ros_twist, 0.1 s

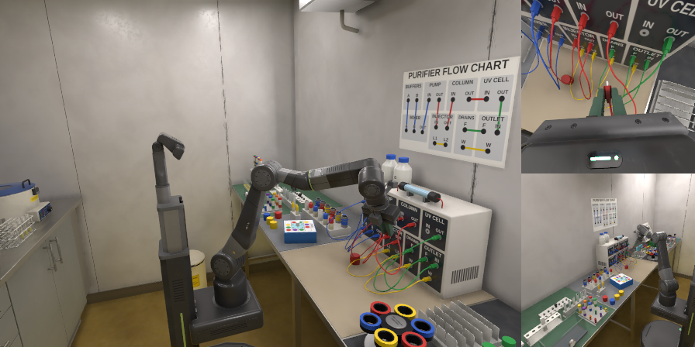R 557 -367 227, 46 19 -87, 37 -93 0, 13. Base. Camera -123 -1185 683, 27 93 -23, 96 -29 -4

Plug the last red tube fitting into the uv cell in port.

twist: {linear: {x: 0.160, y: -0.071, z: 0.035}, angular: {x: 0.03, y: 0.02, z: -1.00}}
gripper: {position: 0.000}
cmd_vel: {linear: {x: 0.000, y: 0.000}, angular: {z: 0.00}}
